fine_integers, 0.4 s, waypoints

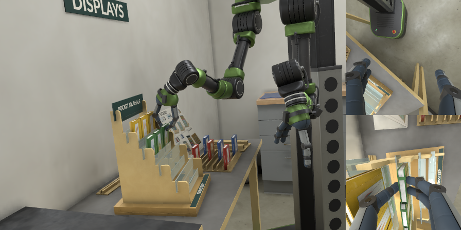R 609 82 264, 18 -12 -98, -87 45 -21, 9, tips 0 -13 146, 12 13 146, -12 13 145. L 281 462 206, 0 -26 -97, 0 97 -26, 126, tips 0 75 145, 12 -74 147, -12 -74 147. Base. Camera 793 1304 504, -18 -97 -16, -97 20 -11
60891,8192,26429,-15775,25946,-2985,922,0,-1341,14556,1152,1266,14626,-1151,1315,14548,28111,46248,20598,-82,31121,-4136,12610,0,7517,14544,1152,-7408,14653,-1151,-7408,14653,0,0,0

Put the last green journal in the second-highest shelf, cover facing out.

61283,8113,25829,-15799,25897,-3063,0,0,-198,14050,1151,371,14362,-1151,608,14313,28156,46237,20649,-79,31098,-4091,12610,0,7519,14542,1151,-7410,14652,-1151,-7410,14652,74,49,0
